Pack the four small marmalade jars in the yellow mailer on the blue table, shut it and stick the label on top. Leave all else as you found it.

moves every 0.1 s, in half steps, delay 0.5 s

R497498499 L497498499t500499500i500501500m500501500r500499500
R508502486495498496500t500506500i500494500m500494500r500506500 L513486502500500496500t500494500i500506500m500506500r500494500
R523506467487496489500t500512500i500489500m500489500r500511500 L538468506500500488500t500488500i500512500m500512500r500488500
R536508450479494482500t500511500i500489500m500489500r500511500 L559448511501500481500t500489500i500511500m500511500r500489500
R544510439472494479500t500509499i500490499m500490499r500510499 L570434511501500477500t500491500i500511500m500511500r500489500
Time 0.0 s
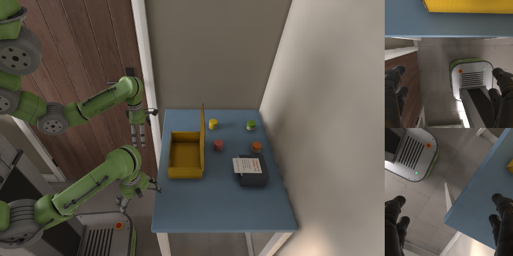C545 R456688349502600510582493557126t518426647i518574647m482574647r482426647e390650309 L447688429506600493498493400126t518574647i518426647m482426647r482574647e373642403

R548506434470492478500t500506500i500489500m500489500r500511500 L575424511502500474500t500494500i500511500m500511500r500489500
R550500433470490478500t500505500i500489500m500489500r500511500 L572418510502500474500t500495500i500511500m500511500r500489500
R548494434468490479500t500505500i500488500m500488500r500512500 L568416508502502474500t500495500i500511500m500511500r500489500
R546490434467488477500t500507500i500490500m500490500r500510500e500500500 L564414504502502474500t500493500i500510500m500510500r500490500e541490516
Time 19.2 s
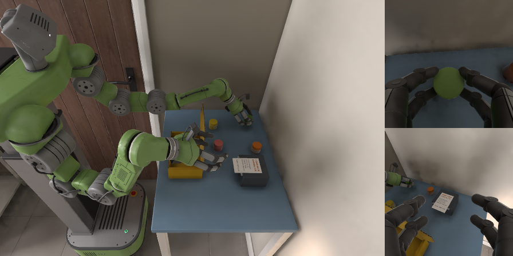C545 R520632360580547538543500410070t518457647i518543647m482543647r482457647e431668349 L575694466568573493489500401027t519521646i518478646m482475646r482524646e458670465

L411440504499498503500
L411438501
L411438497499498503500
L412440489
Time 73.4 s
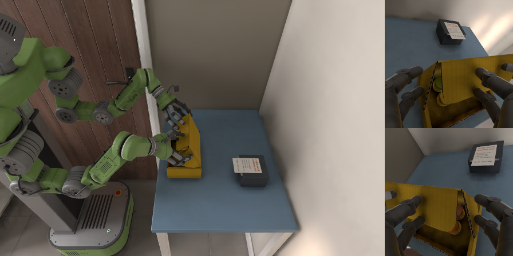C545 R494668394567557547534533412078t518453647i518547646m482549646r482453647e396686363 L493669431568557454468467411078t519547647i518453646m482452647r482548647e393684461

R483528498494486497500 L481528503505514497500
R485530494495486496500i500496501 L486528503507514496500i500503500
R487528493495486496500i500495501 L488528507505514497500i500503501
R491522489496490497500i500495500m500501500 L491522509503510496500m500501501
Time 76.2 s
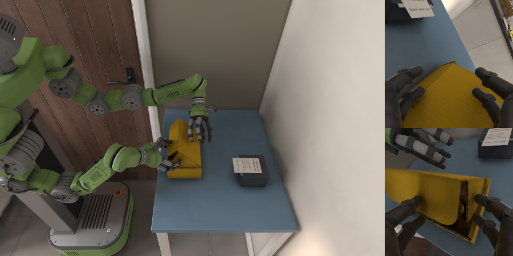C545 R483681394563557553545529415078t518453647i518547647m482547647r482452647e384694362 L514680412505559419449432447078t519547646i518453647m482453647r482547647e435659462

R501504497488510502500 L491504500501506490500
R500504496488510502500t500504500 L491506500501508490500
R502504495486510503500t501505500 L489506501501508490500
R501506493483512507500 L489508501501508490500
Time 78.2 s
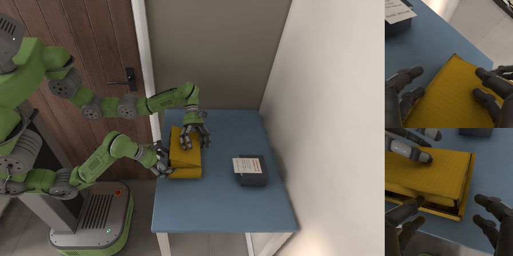C545 R478691390562574525530507405074t518457647i518547647m482547647r482452647e380694366 L509686409515558420421458455078t519547646i518453647m482453647r482547646e426674461

R498500501t501498500 L495508498504502491500
R497504502t501497500e500500500 L493512499506502483500e489530497
R493502499501500497500 L493514499507502480500
R489496497502498495500 L493514499507502480500
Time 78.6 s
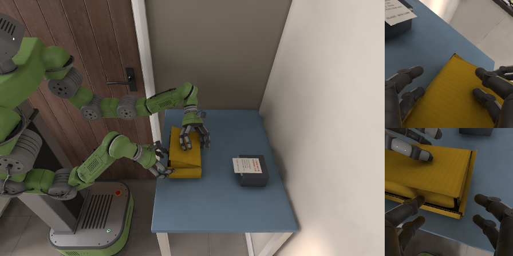C545 R477692390562574525529507405074t519457647i518547647m482547647r482452647e379694366 L509687409516558420420460455078t519547646i518453647m482453647r482547646e426675461

R489484488501494493500 L494512497507504480500r500498500
R489478476500490491500 L494512497507502480500
R498470467499488489500 L495510498506502483500r500497500
R508464461499486489500t499500500 L495510498506500485500
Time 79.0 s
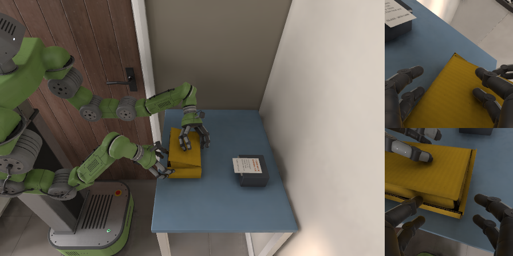C545 R477693390562574525529507405077t518454647i518547647m482547647r482452647e379695365 L508687409519558421418465455078t519547646i518453647m482453647r482548647e424677461

R523454455499482489500 L497508499507500487500r500497500
R534450449499482487500 L497510499506500490500
R524466464499488489500 L497510499503500494500
R508488486 L498510501503500496500
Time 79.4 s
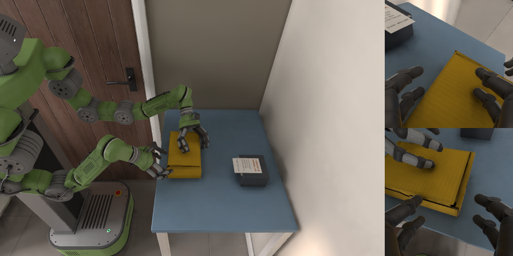C545 R475690388565571528534505406078t519453647i518547647m482547647r482452647e376696364 L507689409526558423413479455078t519547646i518453647m482453647r482548647e420683460

Lr500496501
R498498501
R499498503t500502500i500498500m500498500r500502500 L500510500t500498500i500501500m500502500
R512498505493496495500t500508500i500492500m500492500r500508500 L503492501t500492500i500507500m500507500r500491500
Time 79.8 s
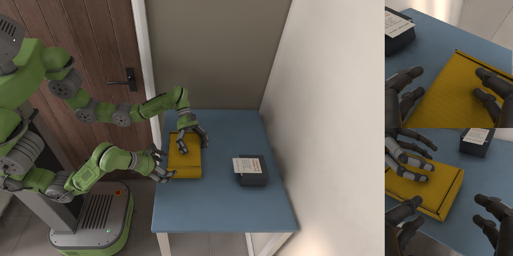C545 R478682379567566534545502411078t518453647i518547647m482547647r482452647e382692361 L507689409530559425412488455078t519547646i518453647m482453647r482548647e418685459

R526498506483490491500t500512500i500488500m500488500r500512500 L505472502t500497500i500501500m500501500r500498500
R542496509477486488500t500512500i500488500m500488500r500512500 L509458520504504495500t500492500i500513499m500513499r500487499
R550494511472486483500t500511500i500488500m500488500r500512500 L506458544510510492500t500479497i500531494m500531494r500470494
R556492515470484482500t500512500i500488500m500488500r500512500 L504460573513514490500t500497500i500502500m500502500r500497500
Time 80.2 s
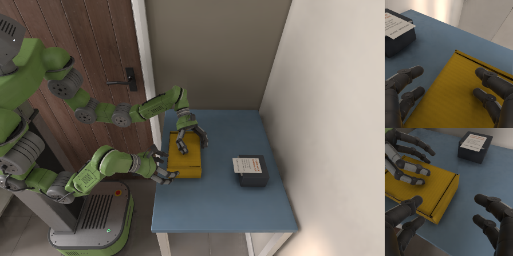C545 R481679376567564536548500412078t518453647i518547647m482547647r482452647e383692360 L507689409531558425412489455078t519547646i518453647m482453647r482548647e418686459

R562492516468484483500t500502499i500497499m500496499r500504499 L506464593517516490500t500502501i500495501m500495501r500504501
R569492517466486484500t500513497i500481495m500481495r500519495 L506466597517516490500r500511502
R576494517466488484500t500504500i500496500m500496500r500504500 L506468590516516491500
R578496516466488484500t500501501i500500501m500500501r500500501 L504474573514514492500
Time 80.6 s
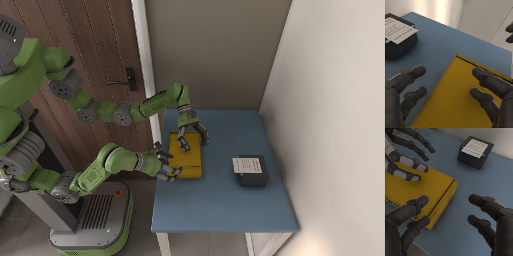C545 R487679377569564534553488416056t518464647i518536647m482536647r482463647e388691361 L508684411531559426411491455067t519541647i518459647m482458647r482542647e420682460

R578498516465490487500t500509497i500487496m500486496r500514496 L501480552510510494500
R578502516465490487500t500499501i500501501m500502501r500499501 L499488528505506497500
R576508517465490487500
R570518516464490488500i500508503
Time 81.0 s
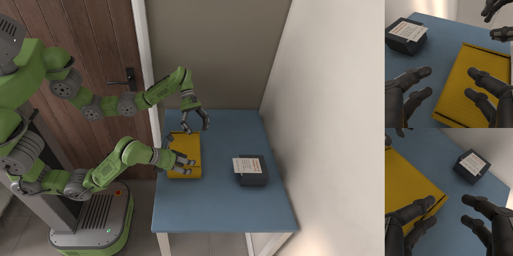C545 R501677380572563527560462429034t518475646i518524645m482524645r482475645e399690363 L510677429527565429406502465055t519536647i518465647m482465646r482535646e425672467

R564524517464488488500t500498500
R553530517465488490500
R543536515465488490500
R533540514466488492500
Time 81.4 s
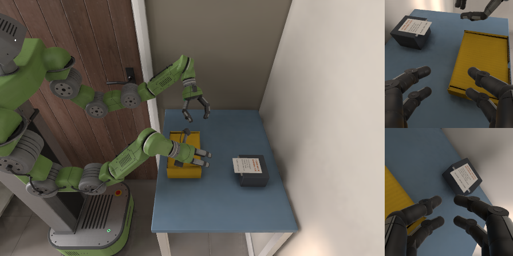C545 R519677384576563518561441447016t518483645i518515644m482514644r482485644e411686367 L511673441525569432404509474055t519536647i518465647m482464646r482536646e428665473

R524542510467488493500
R514536508472490495500
R507528505480492497500
R504514503490496499500
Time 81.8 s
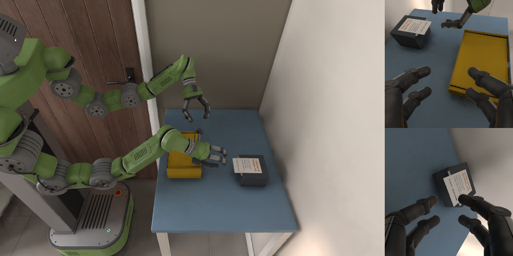C545 R534683388579561508560426471030t518477647i518522647m482523647r482478647e419685372 L511673441525569432404508474055t519536647i518465647m482464646r482536646e428665473

Re504512503
hold
hold
hold
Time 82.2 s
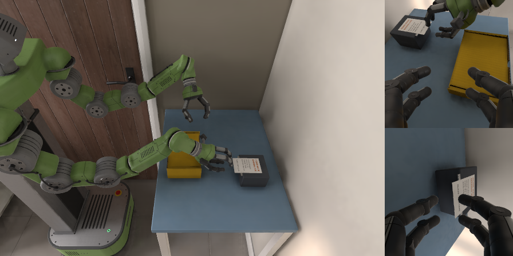C545 R540691390581558501558419495030t518477646i518522647m482523647r482477647e420687375 L511673441525569432404508474055t519536647i518465647m482464646r482536646e428665473

hold
R496498497
R498498497 L498498497
R500498496
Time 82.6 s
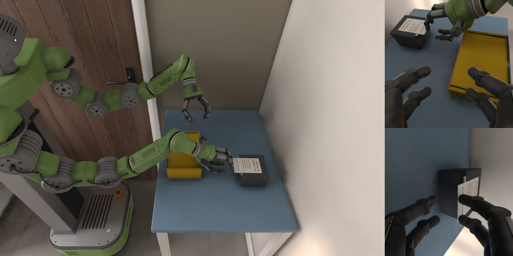C545 R541693391582558499558418500030t518477646i518522647m482523647r482477647e420688376 L511673441525569432404508474055t519536647i518465647m482464646r482536646e428665473

hold
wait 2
R511498499t500504500i500494500m500495500r500505500
R525498500501500497500
R530498500t500504500i500494500m500494500r500505500
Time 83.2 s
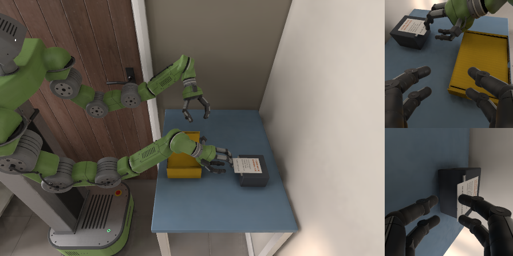C545 R541693390582558499558418500030t518477646i518522647m482523647r482477647e420688375 L511673441525569432404508474055t519536647i518465647m482464646r482536646e428665473

R527498499t500504500i500494500m500494500r500505500 L497500499
R524498498t500504500i500494500m500494500r500505500
R521496497t500504500i500494500m500494500r500505500
R512496498t500504500i500494500m500494500r500505500
Rt500504501i500494500m500494500r500505500
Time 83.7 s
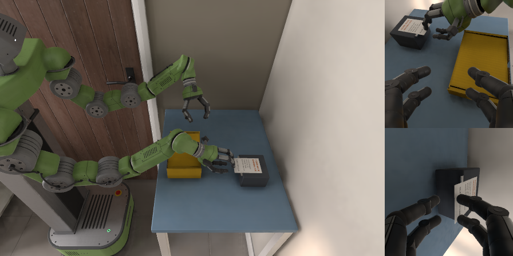C545 R544693390582557499557418500023t518480646i518519647m482520647r482481647e422687376 L511672441525569432404508474055t519536647i518465647m482464646r482536646e428665473

Rt500504501i500494500m500494500r500506500
Rt500505500i500499500m500494500r500506500
R498500501t500506499i500500499m500499499r500501499
Ri500497498m500496498r500503499
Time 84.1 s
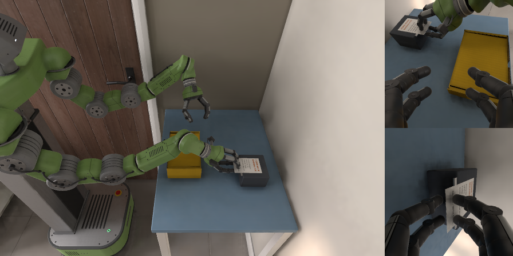C545 R550693390582557500557418499011t518485646i518512647m482513647r482486647e426683376 L511673441525569432404508474055t519536647i518465647m482464646r482536646e428665473

Rt500503498i500492497m500493497r500506497
Rt500501499r500506498
R496496500
R488474500t500502499r500505498
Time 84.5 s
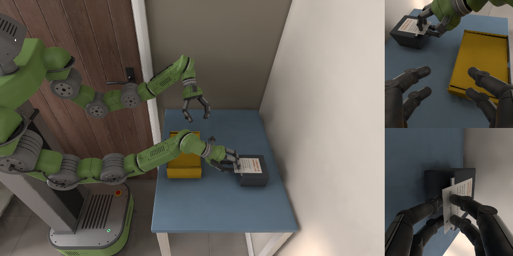C545 R550693390582557500557418499004t518489647i518508648m482508648r482491648e427683376 L511673441525569432404508474055t519536647i518465647m482464646r482536646e428665473

R479448500
R468426500
R463416500i500497499
R457424505
